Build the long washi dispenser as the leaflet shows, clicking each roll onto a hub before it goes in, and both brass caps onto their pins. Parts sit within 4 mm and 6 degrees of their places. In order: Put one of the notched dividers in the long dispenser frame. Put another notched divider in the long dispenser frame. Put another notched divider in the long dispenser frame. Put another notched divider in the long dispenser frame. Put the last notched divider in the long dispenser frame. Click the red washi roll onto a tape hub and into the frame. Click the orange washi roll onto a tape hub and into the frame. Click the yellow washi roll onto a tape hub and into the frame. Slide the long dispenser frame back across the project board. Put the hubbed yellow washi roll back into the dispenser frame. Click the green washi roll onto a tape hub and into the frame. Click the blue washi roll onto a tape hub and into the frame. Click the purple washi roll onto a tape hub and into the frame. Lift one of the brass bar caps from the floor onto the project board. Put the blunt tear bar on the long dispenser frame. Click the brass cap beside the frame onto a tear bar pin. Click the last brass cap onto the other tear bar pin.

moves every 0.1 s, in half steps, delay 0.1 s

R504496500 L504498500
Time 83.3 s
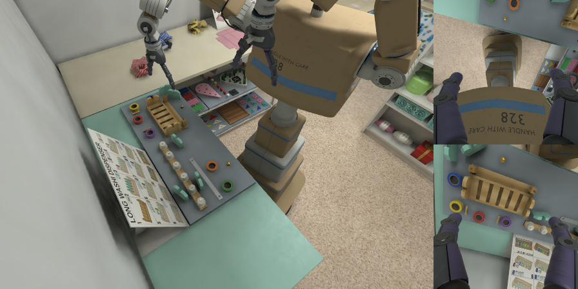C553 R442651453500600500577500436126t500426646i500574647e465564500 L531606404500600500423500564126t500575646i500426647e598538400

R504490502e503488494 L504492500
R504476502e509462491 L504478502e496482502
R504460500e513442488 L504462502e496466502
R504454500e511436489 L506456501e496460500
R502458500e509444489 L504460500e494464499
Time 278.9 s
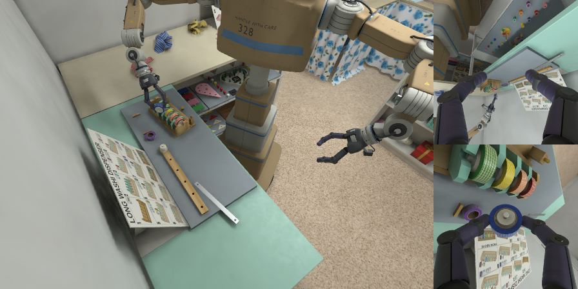C553 R435680444537576446586450489041t500471646i500528646e418594529 L596665369438577517474500404057t500537646i500464646e661594407

R484498554480440537500
R486500552480440535500
R488504548482440532500
R489512542482442530500e503506508
R492518533483450526500e498512502
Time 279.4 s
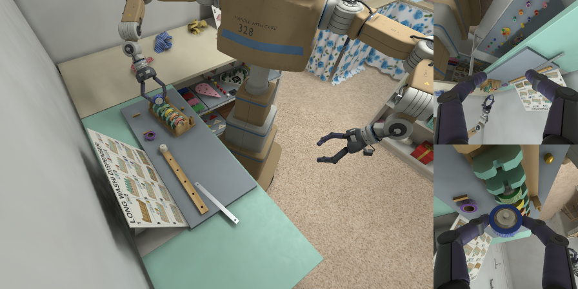C553 R431681458539580454588483545041t500471646i500528646e418593536 L596665369438577517474500404057t500537646i500464646e661594407

R495526523488464518500
R497528512493478511500
R499518506499488506500
R500504502
hold
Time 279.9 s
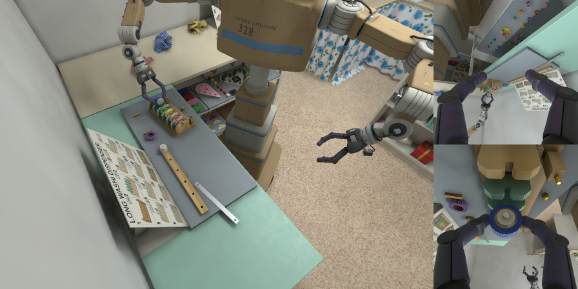C553 R429687463541582459572500570041t500471646i500528646e418595535 L596665369438577517474500404057t500537646i500464646e661594407

hold
R502496502498502500500
hold
R502498504
hold
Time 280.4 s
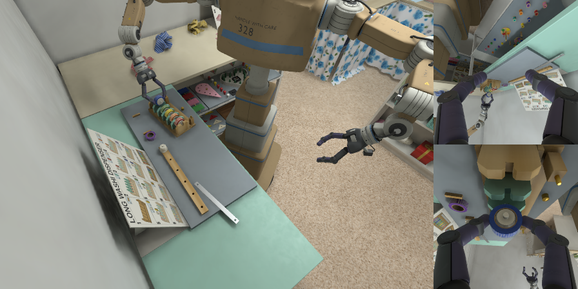C553 R430687463540581458572500569041t500471646i500528646e419595536 L596665369438577517474500404057t500537646i500464646e661594407

R502500502
R502502502
R502506502
R502510502
R500512502
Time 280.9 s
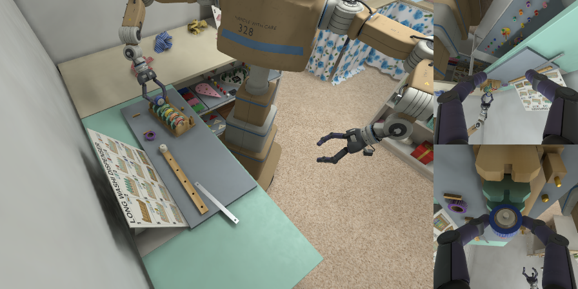C553 R430688463540581458572500569041t500471646i500528646e418595535 L596665369438577517474500404057t500537646i500464646e661594407

R500512502
R502512502
R502514502
R502516502
R502518500
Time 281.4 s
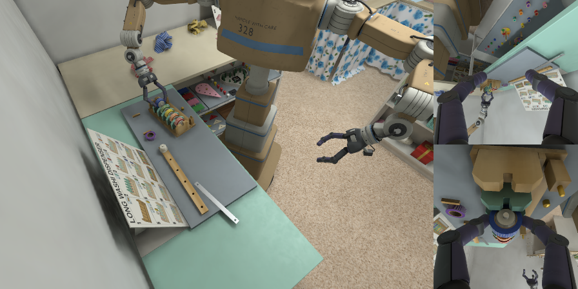C553 R430693463540581458572500569041t500471646i500528646e418597533 L596665369438577517474500404057t500537646i500464646e661594407

R502516502
R500514502
R500508502
hold
hold
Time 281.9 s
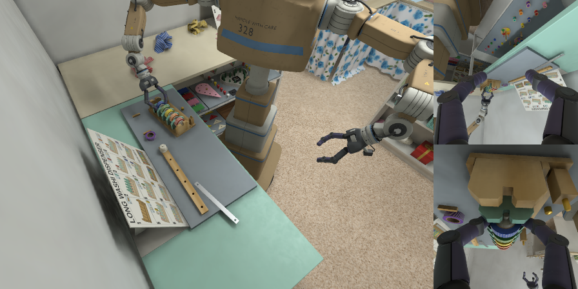C553 R430697463540581458572500569041t500471646i500528646e418599531 L596665369438577517474500404057t500537646i500464646e661594407

Rt500509498i500487497
Rt500501500i500499500
Rt500498500i500502500
Rt500496500i500504500
Rt500494500i500506500
R502498502t500494500i500506500
Rt500497500i500504500
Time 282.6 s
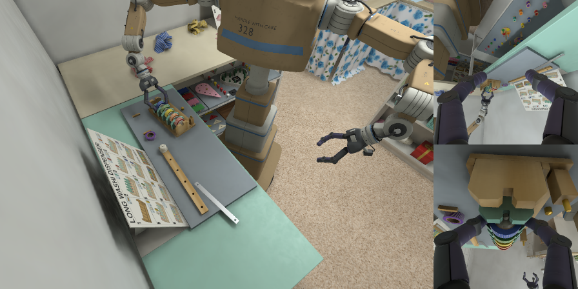C553 R430697463540581458572500569053t500465646i500534646e418599531 L596665369438577517474500404057t500537646i500464646e661594407

hold
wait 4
R502498500
R504496500
hold
hold
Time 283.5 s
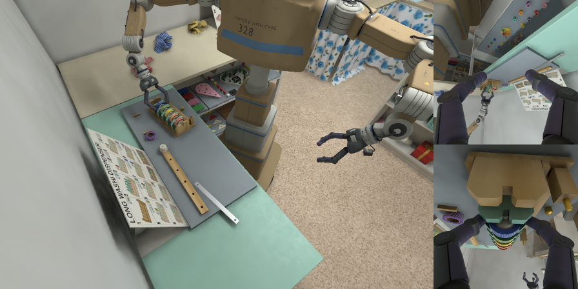C553 R431697463540581458572500569057t500463646i500537646e418599531 L596665369438577517474500404057t500537646i500464646e661594407

R500498502
R500496502
R502480502
R502464502500502500500t500498500i500502500
R500458500503510496500
R500462496507522489500
R499472488514538480500
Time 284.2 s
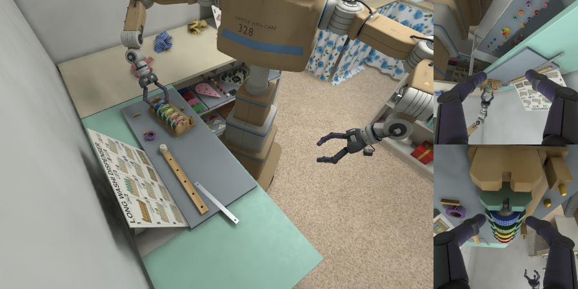C553 R430691463540581457574499567059t500462646i500538646e418597534 L596665369438577517474500404057t500537646i500464646e661594407

R498482482519550474500
R497488478520558469500
R495490476520564467500
R495494474520564465500
R495494472522562463500
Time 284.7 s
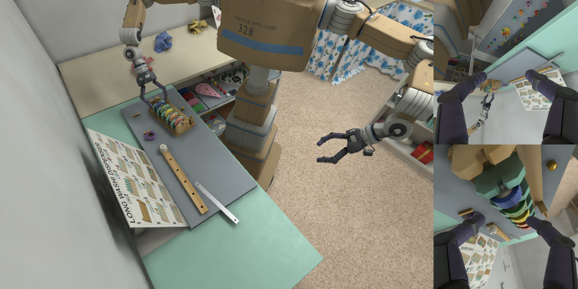C553 R429687458538579452592471525060t500461646i500538646e419597535 L596665369438577517474500404057t500537646i500464646e661594407

R496496470520562463500
R496498470520562463500
R494498470519562461500
R494498468519560461500
R496500468519560459500
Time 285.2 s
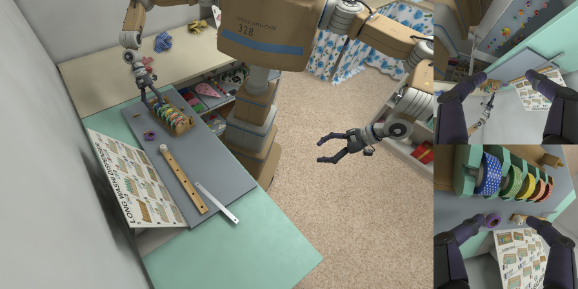C553 R428687449535576446574442466061t500461646i500538646e419600532 L596665369438577517474500404057t500537646i500464646e661594407

R496500470517560460500
R494500470517560458500
R494502468519560455500
R494502468517560456500
R496502468517558456500
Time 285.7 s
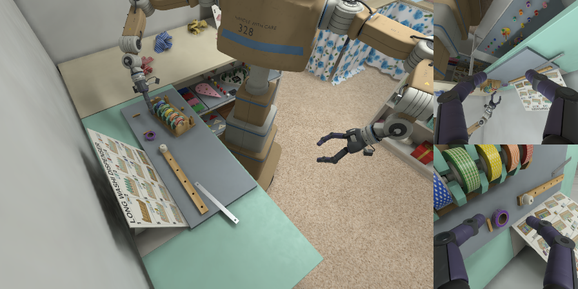C553 R426687440533573440518433428061t500461646i500538646e419604528 L596665369438577517474500404057t500537646i500464646e661594407

R496504470517558454500
R496506470517558454500
R495508472514558452500e506518481
R497508472514556452500
R497510472514554452500
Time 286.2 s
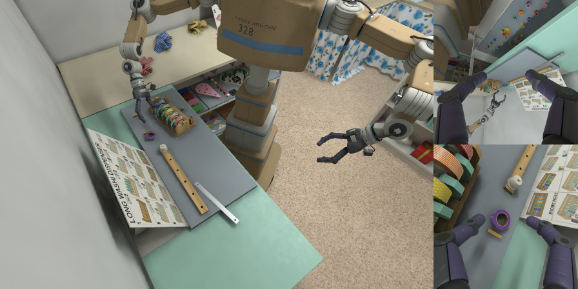C553 R424690431529568433446454430061t500461646i500538646e420610523 L596665369438577517474500404057t500537646i500464646e661594407

R497512476514554452500
R495514478512552452500
R496518482511546456500
R499522488508536467500
R499520494503524477500
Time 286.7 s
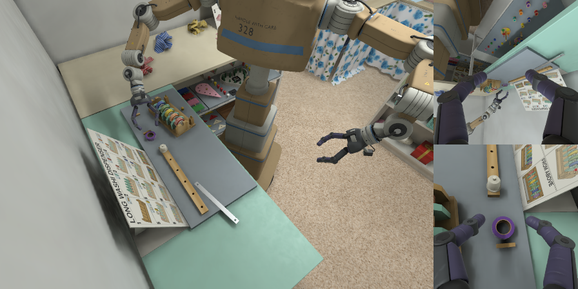C553 R423694424526565429410489457061t500461646i500538646e422616520 L596665369438577517474500404057t500537646i500464646e661594407

R500512498501512488500
hold
hold
hold
R502506502
R500516502502500500500
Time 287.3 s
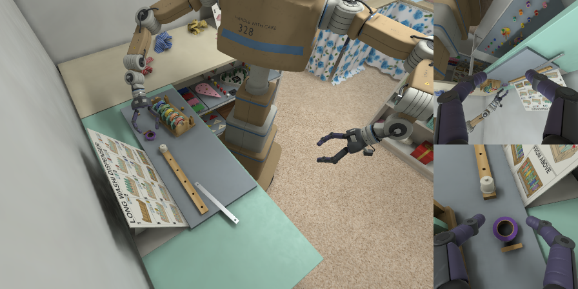C553 R423697423525563427406500467061t500461646i500538646e424619519 L596665369438577517474500404057t500537646i500464646e661594407

R500526502
R500532502
R500534502
R500532502t500505500i500495500
R500524502
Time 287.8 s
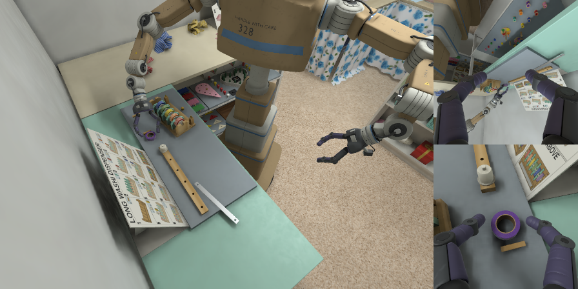C553 R422704423526564428406501467061t500461646i500538646e426624515 L596665369438577517474500404057t500537646i500464646e661594407

R502514502t500505500
Rt500502500i500497500
Rt500507499i500489498
Rt500503500i500496500
Rt500507499i500490499
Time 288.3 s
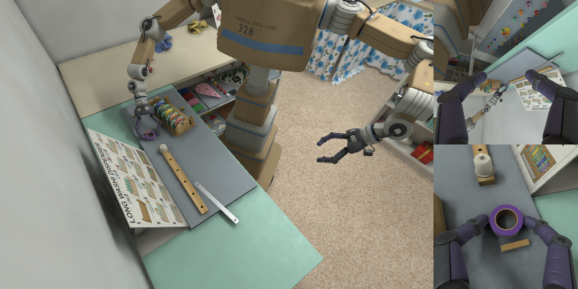C553 R423708423526564428406501467047t500468646i500531646e428626513 L596665369438577517474500404057t500537646i500464646e661594407

R500498502t500513497i500483496
Rt500516496i500477493
hold
Rt500518495i500476492
Ri500476493
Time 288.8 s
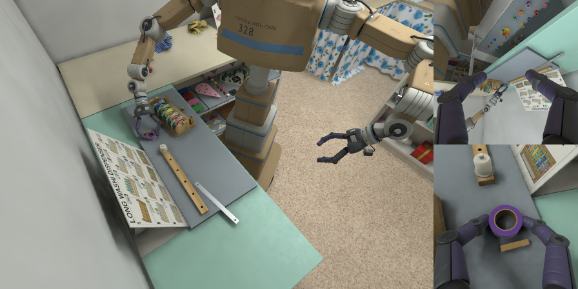C553 R423709423525564428406501467042t500470646i500529646e428626513 L596665369438577517474500404057t500537646i500464646e661594407

hold
R500494502
R500480502
R502464502
R508450497
R518442486e483466506
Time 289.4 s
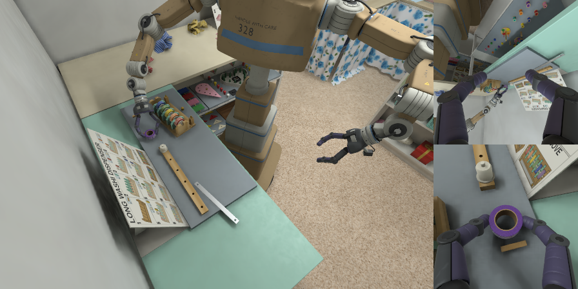C553 R423704423525564428405500467042t500470646i500529646e427624515 L596665369438577517474500404057t500537646i500464646e661594407

R539446459
R561460436
R572476427498498500500
R566490433
R551504452
